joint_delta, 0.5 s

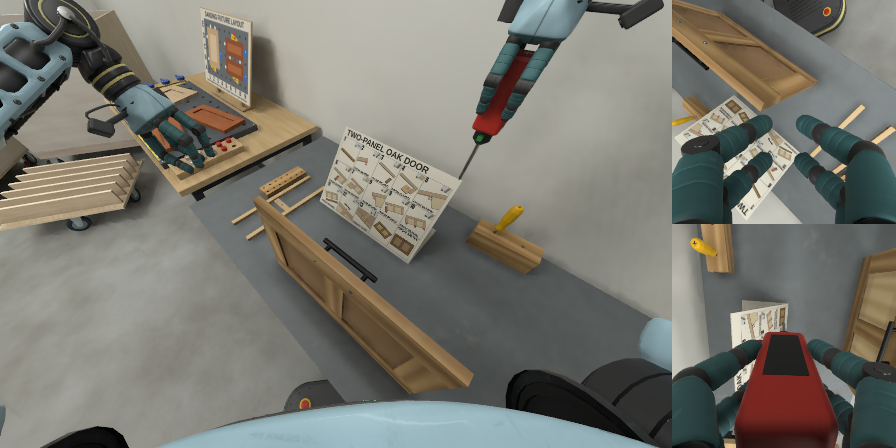R joints 132 48 -103 76 -66 115 76, 474 -307 506, -1 1 -100, -71 71 2, 35, tips 18 -25 131, 19 26 130, -19 25 131, -19 -26 130. L joints 100 42 -82 60 -60 105 97, 541 227 394, -17 -47 -87, 30 82 -50, 18, tips 19 17 131, 19 -17 131, -19 -18 131, -19 17 131. Torso joints 769. Base. Camera 131 -10 663, 62 -6 -78, -10 -99 0

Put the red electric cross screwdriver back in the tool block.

R500499500498500501499485t499526490i502458475m502460479r502543474 L500500500499500500500501t500499500i500500500m500500500r500499500 B500500501
